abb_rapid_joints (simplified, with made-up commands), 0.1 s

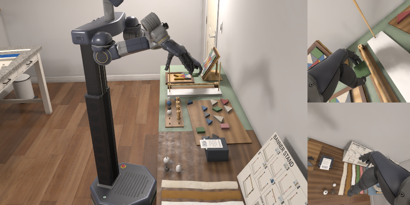R joints -8 107 63 75 -64 -101 -55, 545 -403 537, 3 0 -100, 100 -9 3, 96, tips 15 -12 123, 21 106 124, 4 106 125, -13 107 122, -28 104 102. L joints 90 74 -108 69 82 -31 -2, 452 581 125, 0 0 -100, -96 -27 0, 45, tips 15 -16 124, 24 -76 126, 7 -76 125, -10 -42 56, -22 -41 52. Torso joints 758. Base. Camera 823 -1611 1009, -28 84 -46, 95 30 -4
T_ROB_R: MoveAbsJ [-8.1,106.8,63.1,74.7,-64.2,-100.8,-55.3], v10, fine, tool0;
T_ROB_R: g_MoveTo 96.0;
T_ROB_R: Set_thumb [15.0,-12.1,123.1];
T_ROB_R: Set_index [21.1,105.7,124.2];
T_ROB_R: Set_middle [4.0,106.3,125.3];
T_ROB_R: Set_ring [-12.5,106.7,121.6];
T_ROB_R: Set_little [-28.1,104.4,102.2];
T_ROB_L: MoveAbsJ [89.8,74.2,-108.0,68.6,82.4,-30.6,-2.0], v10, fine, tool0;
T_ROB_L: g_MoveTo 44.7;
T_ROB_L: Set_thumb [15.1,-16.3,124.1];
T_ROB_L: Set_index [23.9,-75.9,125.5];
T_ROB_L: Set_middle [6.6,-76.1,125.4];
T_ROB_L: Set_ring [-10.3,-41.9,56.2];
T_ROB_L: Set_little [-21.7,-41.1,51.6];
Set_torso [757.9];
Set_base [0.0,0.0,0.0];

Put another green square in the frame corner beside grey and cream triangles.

T_ROB_R: MoveAbsJ [-8.0,106.8,63.1,74.7,-64.2,-100.7,-55.2], v10, fine, tool0;
T_ROB_R: Set_thumb [14.9,-12.0,123.1];
T_ROB_L: MoveAbsJ [94.2,71.7,-102.5,61.5,93.0,-35.1,-21.9], v400, fine, tool0;
T_ROB_L: g_MoveTo 30.0;
T_ROB_L: Set_thumb [15.9,-27.4,122.5];
T_ROB_L: Set_index [22.8,-69.8,125.0];
T_ROB_L: Set_middle [6.3,-70.9,124.1];
T_ROB_L: Set_ring [-10.4,-42.1,55.8];
T_ROB_L: Set_little [-21.0,-40.3,52.5];
Set_base [0.0,0.1,0.0];
